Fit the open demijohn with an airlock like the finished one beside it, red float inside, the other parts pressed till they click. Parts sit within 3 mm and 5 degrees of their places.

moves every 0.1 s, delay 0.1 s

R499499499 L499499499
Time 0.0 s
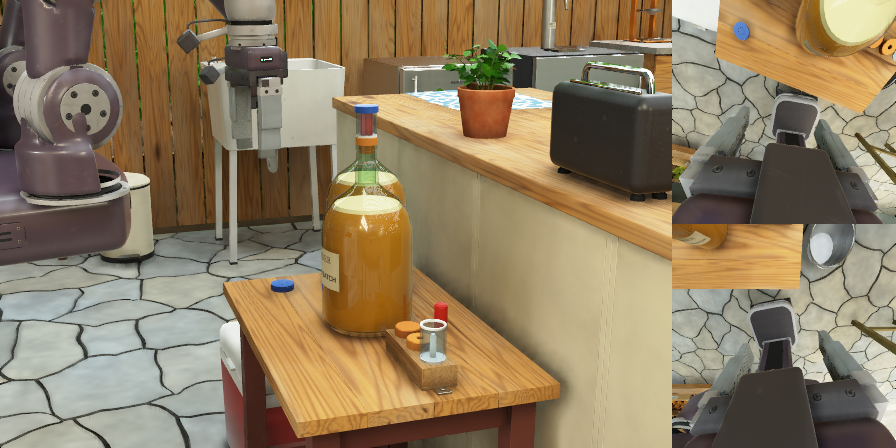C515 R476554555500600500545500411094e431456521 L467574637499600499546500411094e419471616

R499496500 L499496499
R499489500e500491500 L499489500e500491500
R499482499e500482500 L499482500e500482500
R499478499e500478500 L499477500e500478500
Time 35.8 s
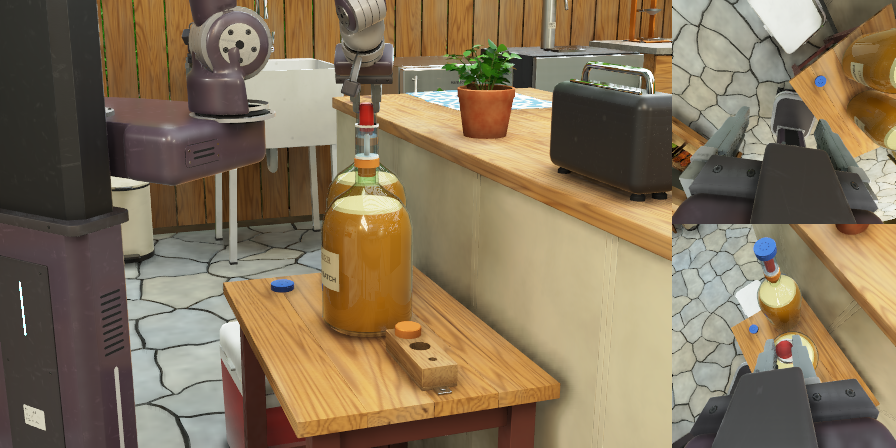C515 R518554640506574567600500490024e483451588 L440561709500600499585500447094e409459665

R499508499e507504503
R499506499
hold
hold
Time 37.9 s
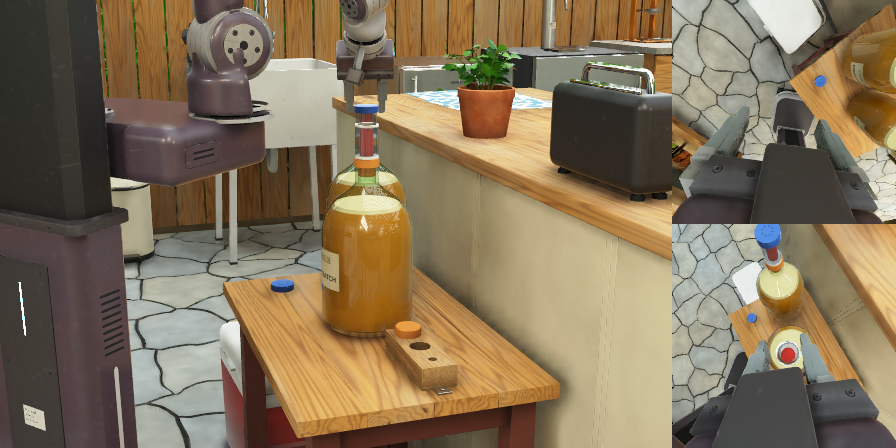C515 R517554644502586552600498499070e482448592 L440561709500600499585500447094e409459665

R494505521484493499500
R490510523484493499500
R485516523484492498500
R481522521483492498500
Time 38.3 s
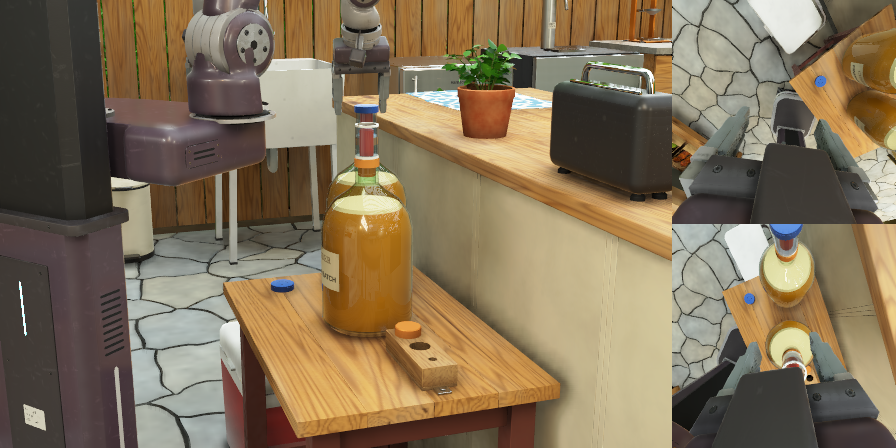C515 R513559654499596528599497512070e485449605 L440561709500600499585500447094e409459665

R478528518484493498500
R476533516485493499500
R475535513487494499500
R476535511490496499500
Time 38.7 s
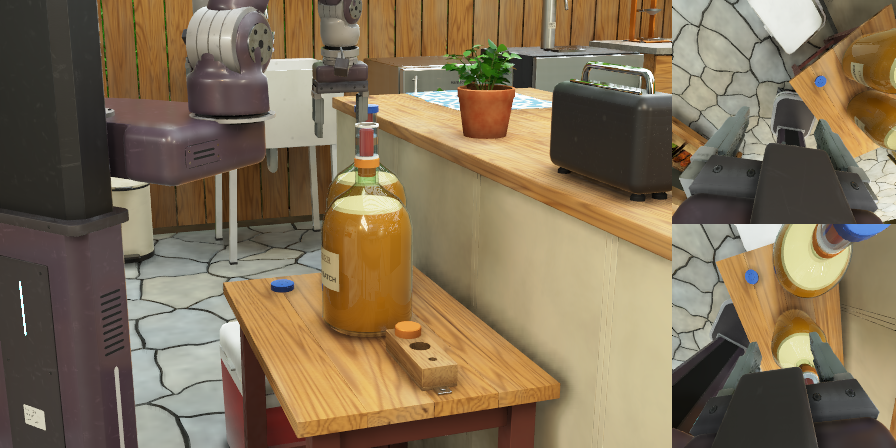C515 R504571662499600507598499522070e486455620 L440561709500600499585500447094e409459665

R476536511495498500500
R476537510
R477538510
R479538510
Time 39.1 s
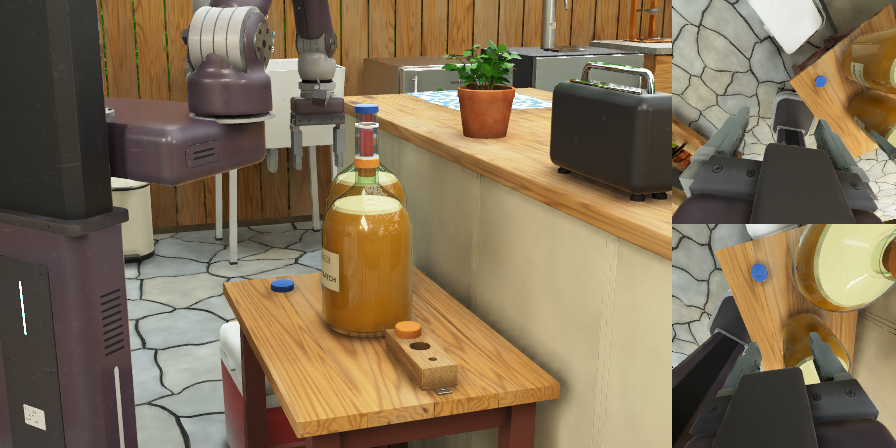C515 R492590668500600499597500525070e483470638 L440561709500600499585500447094e409459665

R480538510
R480539510
R482540511
R484540512
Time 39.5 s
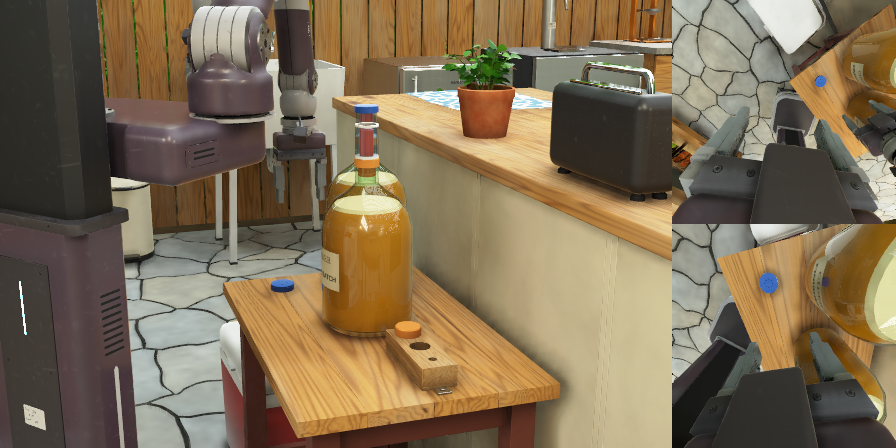C515 R484606673500600499597500525070e480481647 L440561709500600499585500447094e409459665

R485540513
R486540514
R489540515
R491539516
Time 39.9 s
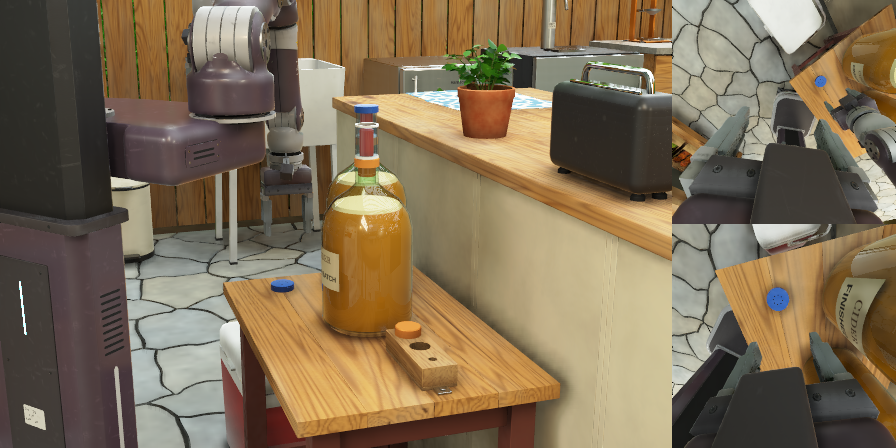C515 R478624679500600499597500525070e475498656 L440561709500600499585500447094e409459665

R493538517
R496535516501500500500
R499529513
R500522510
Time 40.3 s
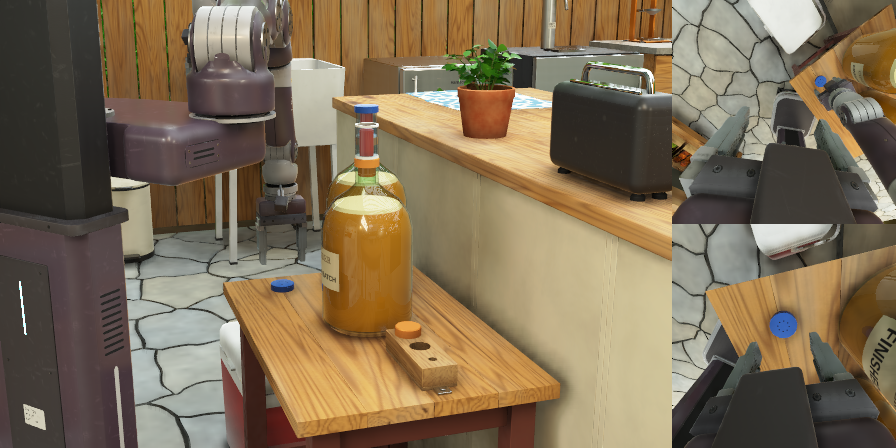C515 R474642687500600499597500526070e472521660 L440561709500600499585500447094e409459665

R501514505
R501507501
hold
R501500499
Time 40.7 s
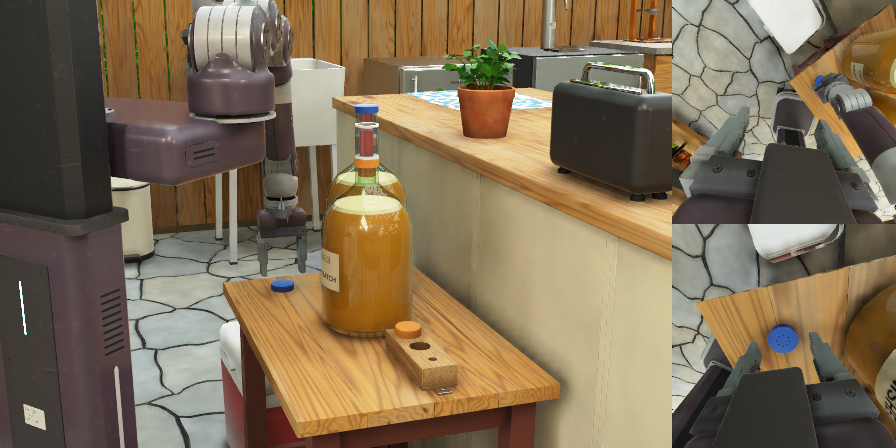C515 R474647689500600500597500525070e472526660 L440561709500600499585500447094e409459665

hold
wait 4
R501499499
hold
hold
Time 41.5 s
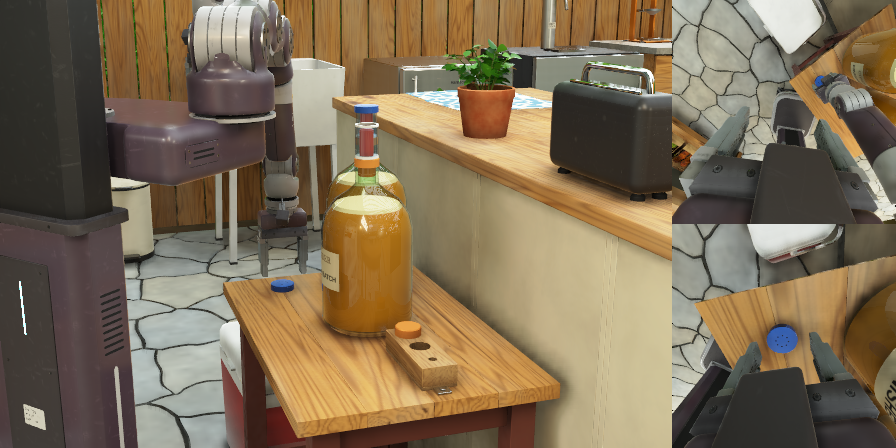C515 R475647689500600500597500525070e472526660 L440561709500600499585500447094e409459665

hold
R499507497
R498515495
R498516496
R499513498
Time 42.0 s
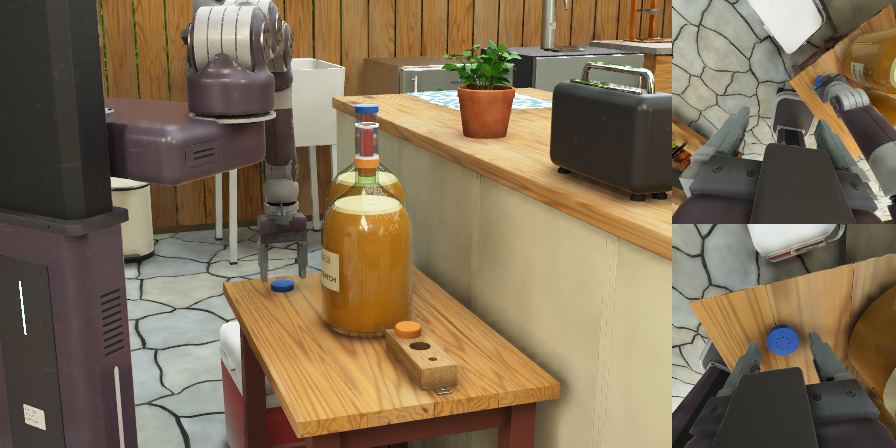C515 R474651688500600500597500525070e472531659 L440561709500600499585500447094e409459665

R500507499
hold
hold
R500499499500500500460
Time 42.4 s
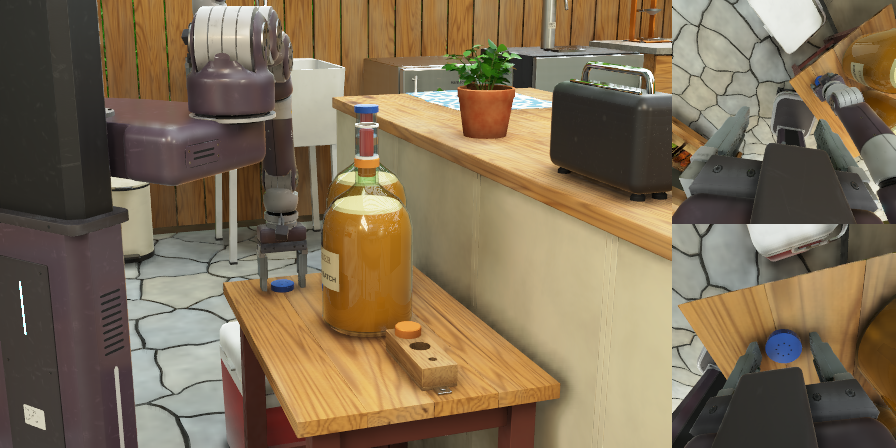C515 R474654688500600500597500525070e472533659 L440561709500600499585500447094e409459665

R500499499500500500460
R500499499500500500460
R500499499500500500490
R500499499500500500490
R500499499500500500490
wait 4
R500491499
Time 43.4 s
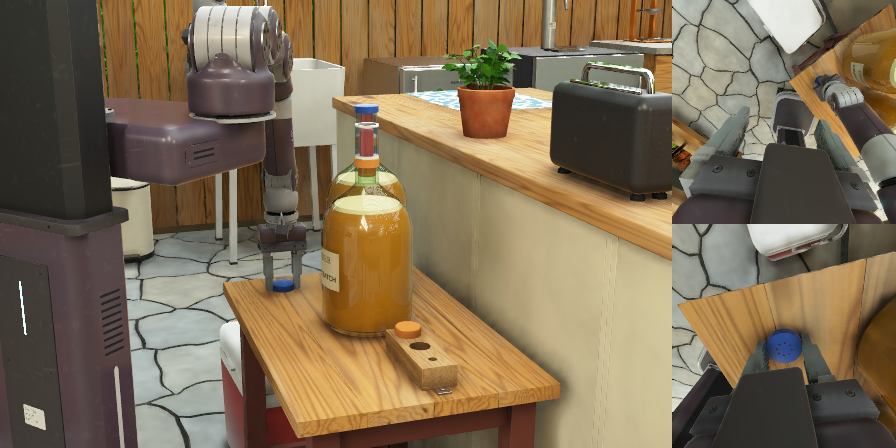C515 R474654687500600500597500525047e472533659 L440561709500600499585500447094e409459665

R500481499
R501469497
R502459494
R504451492
